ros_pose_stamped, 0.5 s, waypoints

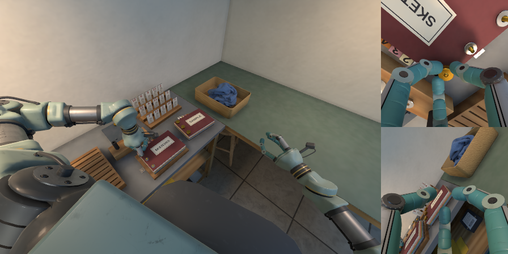R 587 -79 141, 64 77 -2, 6 -8 -99, 26, tips 0 -21 146, 18 10 146, -18 11 146. L 310 411 69, 0 0 -100, -57 -82 0, 15, tips 0 17 147, 13 -4 146, -6 -15 144. Base. Head 28 48. Camera 94 38 646, 59 31 -75, 46 -89 0
right_pose: {position: {x: 0.5873, y: -0.0788, z: 0.1412}, orientation: {x: -0.685, y: 0.208, z: -0.271, w: 0.644}}
right_gripper: {position: 0.0260}
right_thumb: {thumb_x: 0.0000, thumb_y: -0.0210, thumb_z: 0.1465}
right_index: {index_x: 0.0180, index_y: 0.0103, index_z: 0.1463}
right_middle: {middle_x: -0.0181, middle_y: 0.0111, middle_z: 0.1462}
left_pose: {position: {x: 0.3103, y: 0.4108, z: 0.0689}, orientation: {x: 0.955, y: -0.298, z: 0.000, w: 0.001}}
left_gripper: {position: 0.0146}
left_thumb: {thumb_x: 0.0000, thumb_y: 0.0167, thumb_z: 0.1466}
left_index: {index_x: 0.0129, index_y: -0.0037, index_z: 0.1456}
left_middle: {middle_x: -0.0061, middle_y: -0.0146, middle_z: 0.1438}
base: {forward: 0.0000, left: 0.0000, turn_left: 0.000}
head: {pan: 0.483, tilt: 0.844}

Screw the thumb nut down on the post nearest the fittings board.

right_pose: {position: {x: 0.5869, y: -0.0799, z: 0.1413}, orientation: {x: -0.684, y: 0.208, z: -0.271, w: 0.645}}
right_gripper: {position: 0.0264}
right_thumb: {thumb_x: 0.0000, thumb_y: -0.0217, thumb_z: 0.1459}
right_index: {index_x: 0.0182, index_y: 0.0103, index_z: 0.1462}
right_middle: {middle_x: -0.0182, middle_y: 0.0112, middle_z: 0.1462}
left_pose: {position: {x: 0.3077, y: 0.4107, z: 0.0689}, orientation: {x: 0.936, y: -0.353, z: -0.005, w: 0.000}}
left_gripper: {position: 0.0000}
left_thumb: {thumb_x: 0.0000, thumb_y: -0.0041, thumb_z: 0.1356}
left_index: {index_x: -0.0101, index_y: 0.0059, index_z: 0.1317}
left_middle: {middle_x: 0.0063, middle_y: 0.0037, middle_z: 0.1337}
head: {pan: 0.481, tilt: 0.844}
